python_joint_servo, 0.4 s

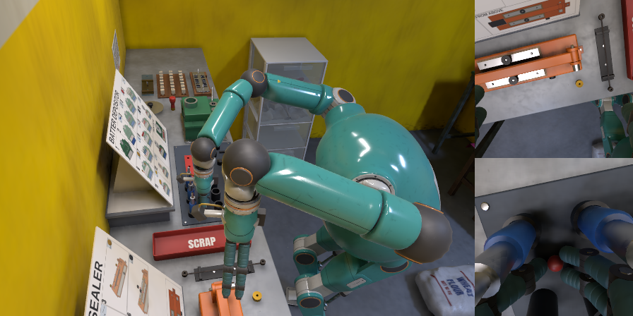R joints 136 23 -106 73 119 -69 150, 516 82 18, -1 -1 -100, 15 -99 1, 11, tips 0 -15 146, 12 14 147, -12 14 147. L joints 40 132 1 87 -51 104 -81, 394 464 301, 0 0 -100, 0 -100 0, 126, tips 0 75 145, 12 -74 147, -12 -74 147. Torso joints 378. Base. Camera 397 858 862, 2 -78 -63, -99 -8 7
right.servo_j([2.365, 0.402, -1.855, 1.274, 2.070, -1.203, 2.626])
right.gripper.move(0.011)
right.move_thumb(0.000, -0.015, 0.146)
right.move_index(0.012, 0.014, 0.147)
right.move_middle(-0.012, 0.014, 0.147)
left.servo_j([0.692, 2.297, 0.016, 1.512, -0.881, 1.816, -1.414])
left.gripper.move(0.126)
left.move_thumb(0.000, 0.075, 0.145)
left.move_index(0.012, -0.074, 0.147)
left.move_middle(-0.012, -0.074, 0.147)
torso.move(0.378)
base.move(0.000, 0.000, 0.000)

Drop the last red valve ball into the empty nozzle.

right.gripper.move(0.000)
right.move_thumb(0.000, -0.013, 0.146)
right.move_index(0.012, 0.011, 0.146)
right.move_middle(-0.012, 0.005, 0.146)
